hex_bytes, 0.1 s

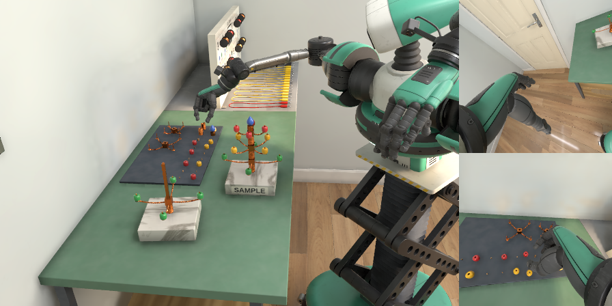R -132 606 1412, -24 90 -37, -84 0 54, 16, tips 15 25 124, 15 69 126, 7 43 74, -10 40 66, -21 39 60. L 292 350 673, 0 100 0, 86 0 51, 96, tips 15 12 123, 21 -106 124, 4 -106 125, -13 -107 122, -28 -104 102. Base. Camera 1537, -3 47 88, 100 6 0

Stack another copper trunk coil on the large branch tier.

6FF89E7C880580F7E9D77800800800800800800800800800800800800800800800800800800800800800000800800800800800800800800800800800800800800800800800800
